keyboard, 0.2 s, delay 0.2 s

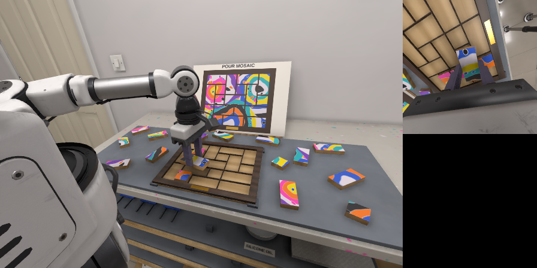R -51 316 448, -1 100 0, -53 0 -85, 37. Base. Camera 389, -4 47 88, 100 9 0

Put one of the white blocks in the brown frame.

> d35 f4 s27 q4 x10
